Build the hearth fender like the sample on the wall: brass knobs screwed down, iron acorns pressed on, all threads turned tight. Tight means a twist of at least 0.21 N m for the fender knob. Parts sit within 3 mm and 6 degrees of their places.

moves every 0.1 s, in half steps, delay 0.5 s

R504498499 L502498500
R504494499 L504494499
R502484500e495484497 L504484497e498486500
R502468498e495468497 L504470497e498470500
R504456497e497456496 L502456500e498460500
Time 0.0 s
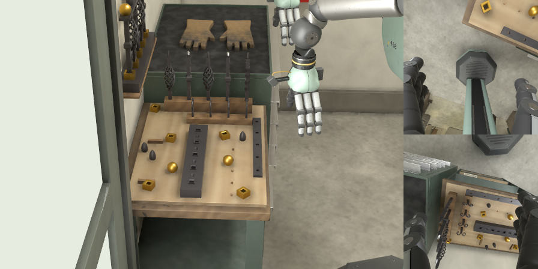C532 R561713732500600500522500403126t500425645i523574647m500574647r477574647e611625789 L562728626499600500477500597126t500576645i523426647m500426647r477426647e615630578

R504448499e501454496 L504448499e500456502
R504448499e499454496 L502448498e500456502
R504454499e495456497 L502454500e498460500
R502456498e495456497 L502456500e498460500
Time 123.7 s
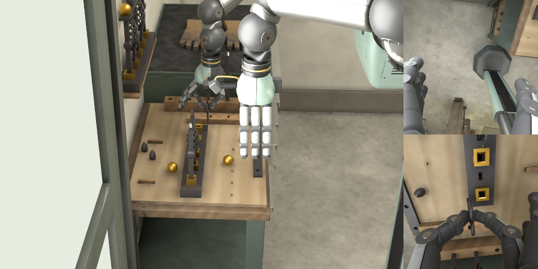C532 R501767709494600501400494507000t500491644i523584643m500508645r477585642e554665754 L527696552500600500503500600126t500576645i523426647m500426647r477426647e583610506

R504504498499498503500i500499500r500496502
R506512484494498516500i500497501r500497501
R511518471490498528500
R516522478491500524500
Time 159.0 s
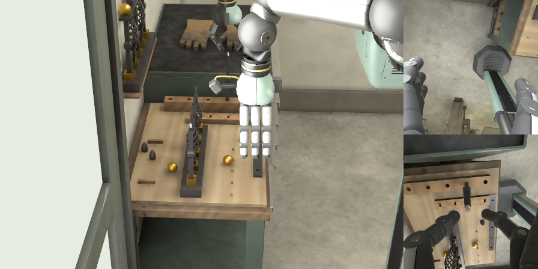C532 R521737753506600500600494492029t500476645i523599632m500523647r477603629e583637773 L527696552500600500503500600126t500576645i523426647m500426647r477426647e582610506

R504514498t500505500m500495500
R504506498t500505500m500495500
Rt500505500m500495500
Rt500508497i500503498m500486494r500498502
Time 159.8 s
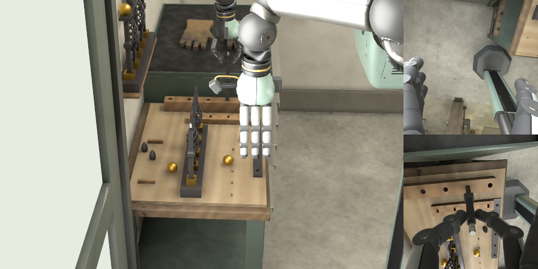C532 R521748754506600499600494492009t500486645i523599633m500513647r477603629e580644772 L527696552500600500503500600126t500576645i523426647m500426647r477426647e583610506

R502462499i500493505r500493505
R504440498r500493505
R503426497i500496502r500493504
R497426488i500496502r500493504
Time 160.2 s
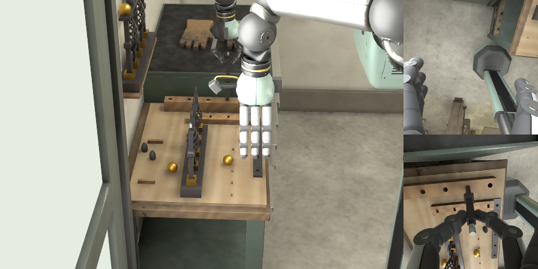C532 R521748754506600499600494492005t500488644i523596635m500511646r477597634e580644772 L527696552500600500503500600126t500576645i523426647m500426647r477426647e583610506

R487432471i500495503r500494503
R473442448i500494503r500494503
R462454427502498499500e440462463
R454466415i500496502r500495502e428454451
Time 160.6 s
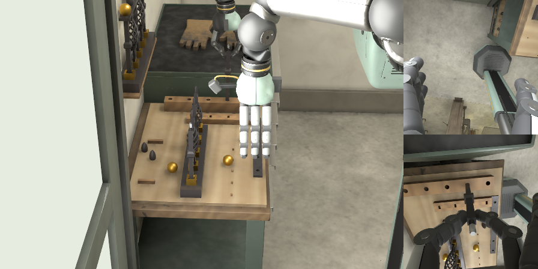C532 R521740754506600499600494492005t500488644i523589640m500511646r477590639e582642773 L527696552500600500503500600126t500576645i523426647m500426647r477426647e583610506

R455476413502500499500i500496502r500496502e429452443
R456480414
R456482414
R460484419
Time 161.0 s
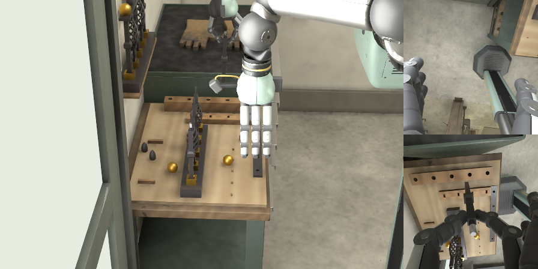C532 R515726744506600499600494493005t500488644i523582643m500511646r477582643e576635769 L527696552500600500503500600126t500576645i523426647m500426647r477426647e582610506

R463490425
R469500439
R477508453498500501500
R487510471
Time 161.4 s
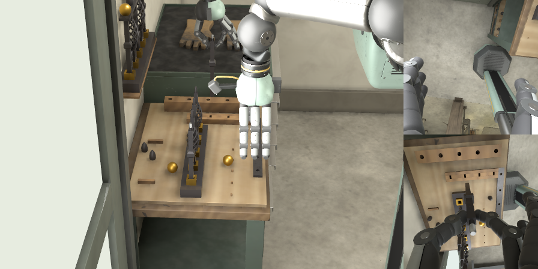C532 R505722727506600501600494493005t500488644i523579645m500511646r477578645e566628760 L526696552500600500503500600126t500576645i523426647m500426647r477426647e582610506

R495508483498500501500
hold
R502498499
hold
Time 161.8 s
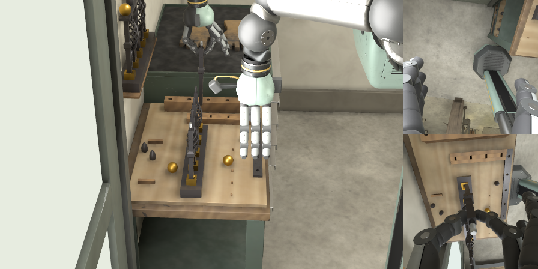C532 R497722711506600500600494493005t500488644i523579645m500511646r477578645e553627748 L526696552500600500503500600126t500576645i523426647m500426647r477426647e583610506

hold
hold
R504510500
R504524498
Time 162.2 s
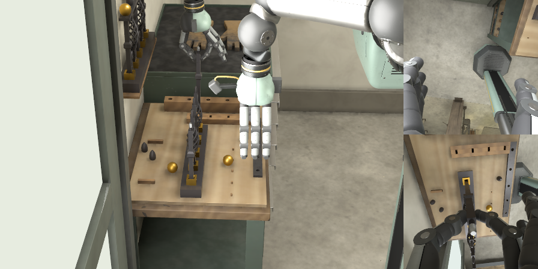C532 R496723709506600499600494493005t500488644i523579645m500511646r477578645e551628746 L527696552500600500503500600126t500576645i523426647m500426647r477426647e583610506

R504534500e490512493
R503538501
R502536499
R502532499
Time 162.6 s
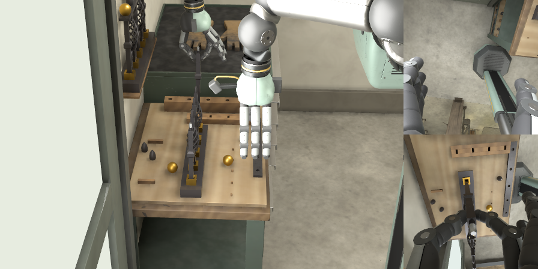C532 R495724709506600499600494493005t500488644i523579645m500511646r477578645e551628746 L527696552500600500503500600126t500576645i523426647m500426647r477426647e583610506

R504524498
R503516501
R503514501
R502512499
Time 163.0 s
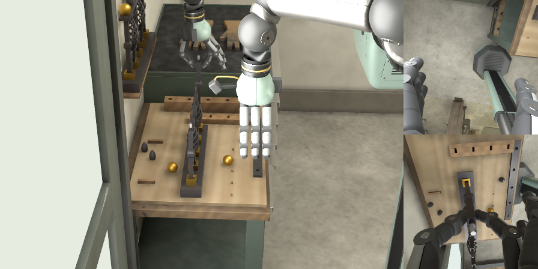C532 R496732709506600499600494493005t500488644i523579645m500511646r477578645e550631746 L527696552500600500503500600126t500576645i523426647m500426647r477426647e583610506

R502506499
R503500501
hold
hold
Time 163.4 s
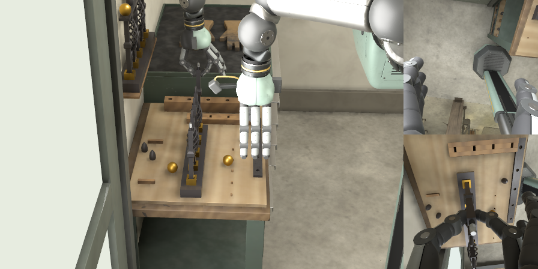C532 R496738709506600499600494493005t500488644i523579645m500511646r477578645e548634746 L527696552500600500503500600126t500576645i523426647m500426647r477426647e583610506

R503506501
R501516502497500499500
R501524502
R500528500
R502530499
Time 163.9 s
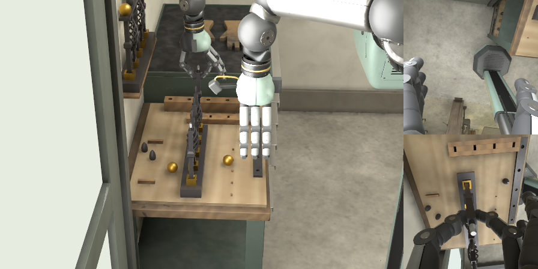C532 R495739709506600499600494493005t500488644i523579645m500511646r477578645e548635746 L527696552500600500503500600126t500576645i523426647m500426647r477426647e583610506

R503528501
R503516501
hold
hold
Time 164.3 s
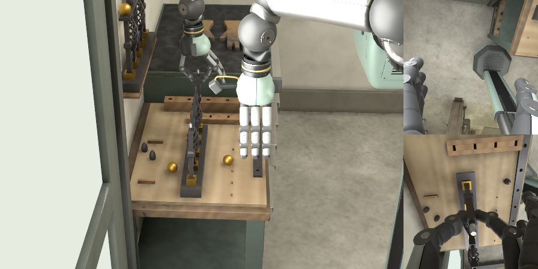C532 R495744709507600498600493493005t500488644i523579645m500511646r477578645e547638745 L527696552500600500503500600126t500576645i523426647m500426647r477426647e583610506

hold
Rt500519491i500499500m500468481
Rt500512496i500503498m500479490r500504498
Rt500487506i500512493m500505503r500512493
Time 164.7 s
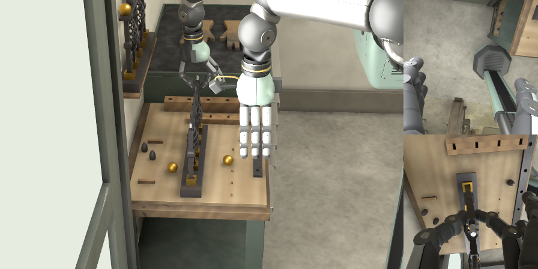C532 R495748709507600498600493493005t500488644i523579645m500511646r477578645e546640745 L527696552500600500503500600126t500576645i523426647m500426647r477426647e583610506

Rt500456507i500519488m500533506r500514492
Rt500444501i500516490m500554502r500514492
R503500501t500456498i500511492m500553498r500513491
Rt500469493i500507495m500535494r500511492
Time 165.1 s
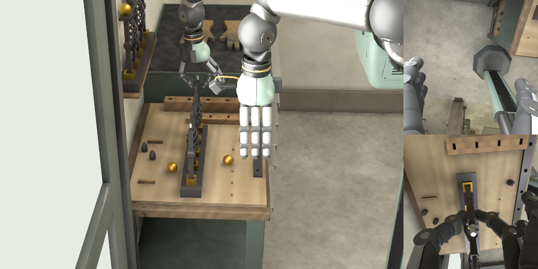C532 R495748709506600498600493493005t500488644i523578645m500511646r477578645e546640745 L527696552500600500503500600126t500576645i523426647m500426647r477426647e583610506

Ri500506496r500505496
Rt500491497r500504496
Rt500495498
hold
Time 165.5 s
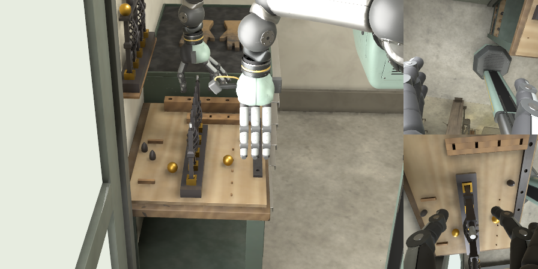C532 R495749709507600498600493493084t500448651i523596634m500549652r477594636e546641745 L526696552500600500503500600126t500576645i523426647m500426647r477426647e583610506

Ri500502498
Ri500502498
R503492501t500502500m500497500
R503482501t500506500m500493500
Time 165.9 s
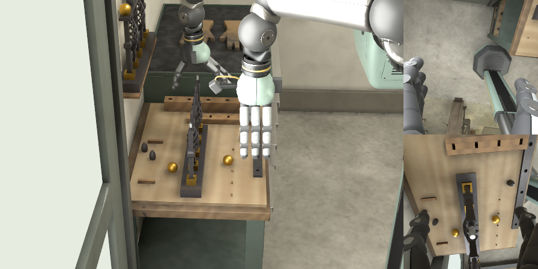C532 R495749709507600498600493493126t500427646i523601630m500573647r477602630e546641745 L527696552500600500503500600126t500576645i523426647m500426647r477426647e583610506

R503474501t500509500i500502498m500490500
R504472500t500510500m500490500
R504472500t500509499i500502498m500490499
R502472499t500508499m500490499
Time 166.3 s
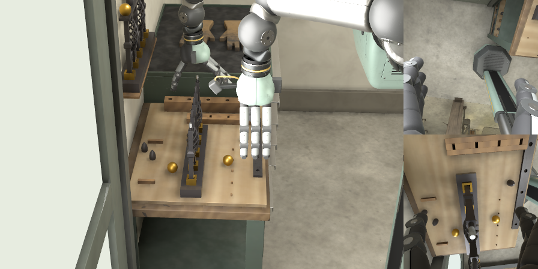C532 R495748709507600498600493493126t500426645i523601631m500573647r477603629e546640745 L527696552500600500503500600126t500576645i523426647m500426647r477426647e583610506

R503476497t500506499m500489500
R508482492500498500500t500506499m500489500e496486491
R512490488t500507500m500489498
R515500485t500508500m500489493
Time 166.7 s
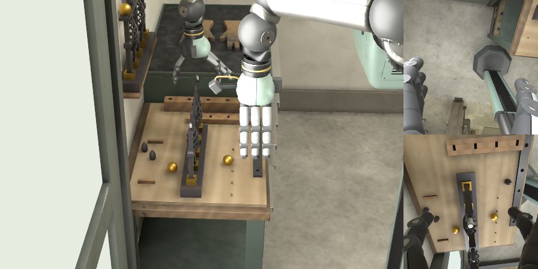C532 R495743709507600498600493493105t500437646i523600631m500560647r477603629e548638746 L527696552500600500503500600126t500576645i523426647m500426647r477426647e583610506

R519512483500498500500t500509500m500489489
R519516483501498502500t500509499m500490487
R520518485t500509496m500490491
R520520487t500509492m500496495
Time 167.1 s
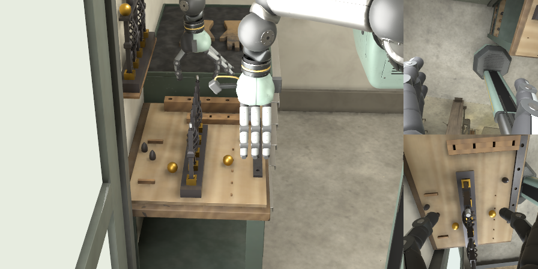C532 R496739708507600498600493494087t500443645i523600631m500548646r477603629e548635746 L527696552500600500503500600126t500576645i523426647m500426647r477426647e583610506

R523522488500498500500t500509489m500497498
R526524489t500509487m500497499
R531528491501500502500t500510491
R537536490t500506498m500497499
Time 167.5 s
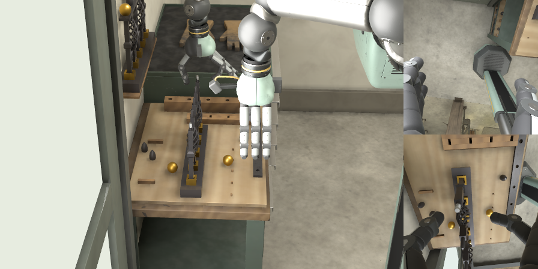C532 R500742703506600499600494495060t500454644i523600631m500531632r477603629e548636746 L527696552500600500503500600126t500576645i523426647m500426647r477426647e583610506

R548546490499500503500t500503503i500500499m500489496r500497503
R559558490499502503500t500497501i500502498m500500501r500500501
R568566490499502503500t500500498i500503497
R571570488500502504500t500501498m500505502r500501499e510554518
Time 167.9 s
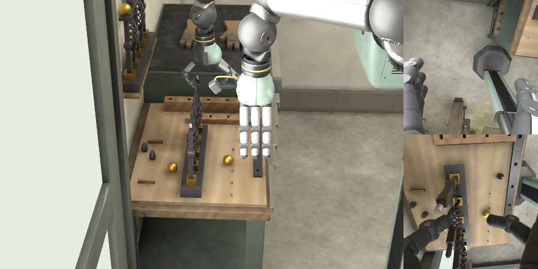C532 R504747701506600499600494495045t500465632i523600631m500528630r477603629e547639746 L527696552500600500503500600126t500576645i523426647m500426647r477426647e583610506

R571572488t500502498e508560514
R570570489t500503499m500500499
R571570488499502503500m500501500
R569568487500502504500
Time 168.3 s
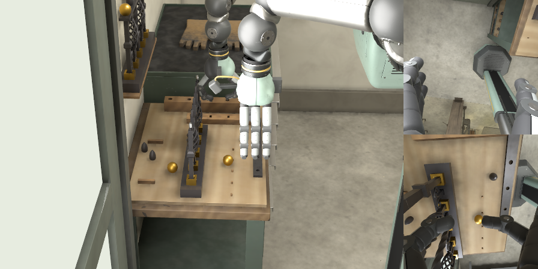C532 R516760698504600499600496494039t500468630i523599633m500525630r477602630e549647749 L527696552500600500503500600126t500576645i523426647m500426647r477426647e583610506

R561560491
R551548491e511546504
R533530496e514536507
R515514500e509520505
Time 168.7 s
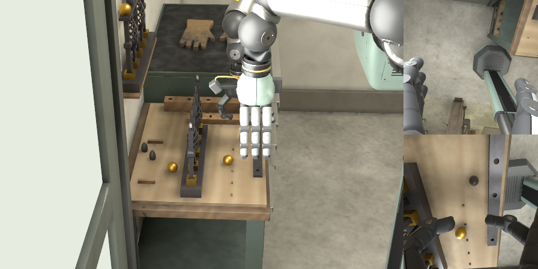C532 R530774696502600500600498494038t500470629i523599633m500526630r477601631e550656751 L527696552500600500503500600126t500576645i523426647m500426647r477426647e583611506

hold
hold
hold
hold
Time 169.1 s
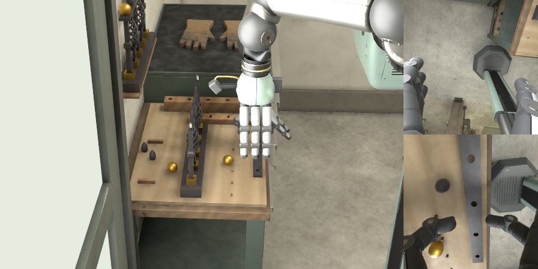C532 R542786694501600500600499493038t500471629i523599633m500527631r477601631e553668752 L527696552500600500503500600126t500576645i523426647m500426647r477426647e582610506

hold
hold
R501500502
hold
hold
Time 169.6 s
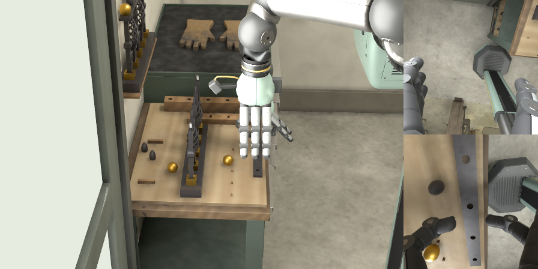C532 R543787694501600500600499493038t500471629i523599633m500527631r477601631e553669752 L527696552500600500503500600126t500576645i523426647m500426647r477426647e583610506

hold
R503508501499500503500
R503520501
R503528503
R503528503
R503526501
R503522501
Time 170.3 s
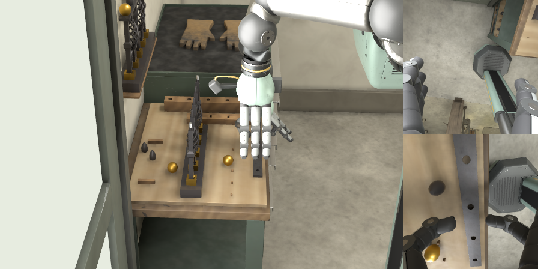C532 R542787694500600500600500493038t500471629i523599633m500527631r477601631e553669752 L527696552500600500503500600126t500576645i523426647m500426647r477426647e583610506

R502518499
R502512499
R503508501
R501508502m500500501
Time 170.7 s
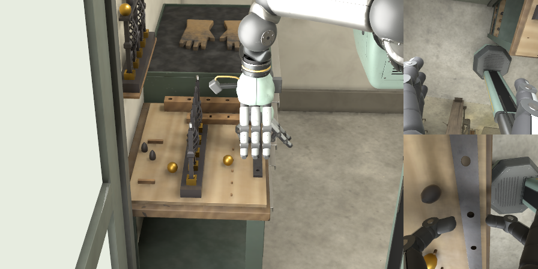C532 R543794695500600500600500493038t500471629i523599633m500527631r477601631e554673752 L527696552500600500503500600126t500576645i523426647m500426647r477426647e583610506

hold
Rt500500501
Rt500502500i500503497m500496500r500501499
Rt500506499i500501500m500491498r500498501
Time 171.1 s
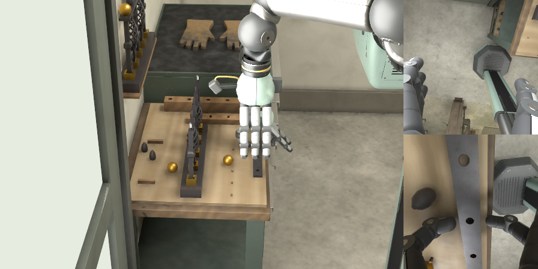C532 R543796694500600500600500493038t500472629i523599633m500527630r477601631e553675751 L527696552500600500503500600126t500576645i523426647m500426647r477426647e583610506

Rt500511497i500498502m500484494r500496503
Rt500519492i500497502m500473485r500496503
Rt500524487i500495504m500467475r500497502
Ri500494505m500468476r500498502
Rt500525486i500493505m500466474r500499501
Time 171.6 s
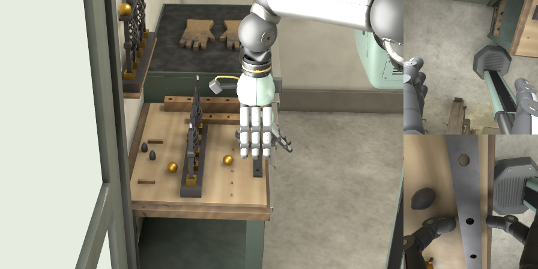C532 R543797694499600500600500493037t500472628i523599633m500527629r477601631e553675751 L527696552500600500503500600126t500576645i523426647m500426647r477426647e582610506

Rt500525485i500495503m500464472r500499500
Rr500499501
Rr500498501
Ri500503498m500464470r500496502
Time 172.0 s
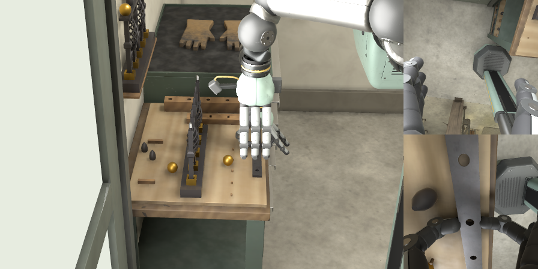C532 R542797694499600500600501493023t500478626i523595636m500519627r477591639e553675751 L527696552500600500503500600126t500576645i523426647m500426647r477426647e583610506

hold
Rr500496502
R503502503r500495502
R503498503
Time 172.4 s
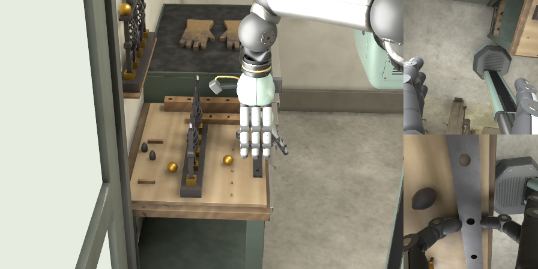C532 R543797694499600500600501493022t500479627i523586642m500520628r477589640e553675751 L527696552500600500503500600126t500576645i523426647m500426647r477426647e583610506

R503492503r500495502
R503484503
R501468502
R499452498t500524482m500464468r500498501
R493438494504500500500e487466495
R484432489507502501500e476460484
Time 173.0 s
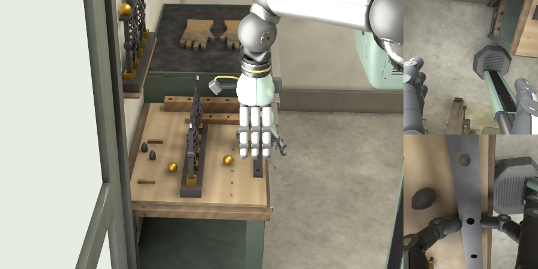C532 R543796694499600500600501493022t500480628i523585642m500519629r477581644e554675751 L527696552500600500503500600126t500576645i523426647m500426647r477426647e582610506

R473426483507502501500e473460479
R463420481504502500500e474456476
R453416477e475448478
R450420476
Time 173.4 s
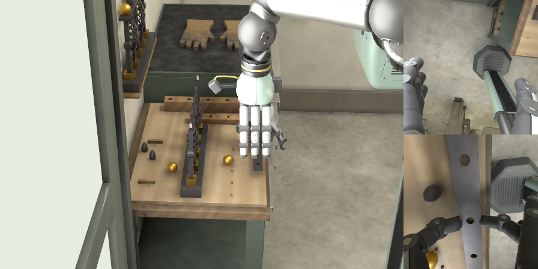C532 R542790695500600500600500493022t500480628i523585642m500519630r477578645e554672752 L527696552500600500503500600126t500576645i523426647m500426647r477426647e583610506

R445420474
R443422475
R442422473498500501500
R444424472
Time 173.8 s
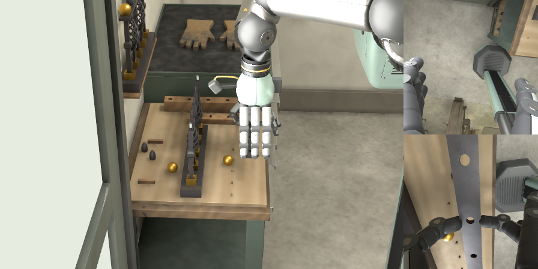C532 R535774691499600504600501491021t500480628i523586642m500519630r477578645e549663749 L526696552500600500503500600126t500576645i523426647m500426647r477426647e583610506

R442424473498500501500e483454470
R444430472496500502500e483440462
R446440471e483448462
R453452472497498499500e484470463
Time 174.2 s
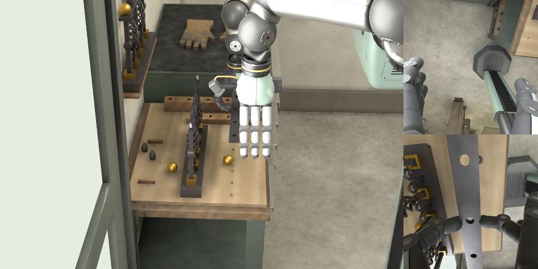C532 R522757685499600503600501491021t500480628i523586642m500519630r477578645e545653745 L527696552500600500503500600126t500576645i523426647m500426647r477426647e583610506

R461464476e485482465
R472480482e486490469
R484488489e491494480
hold
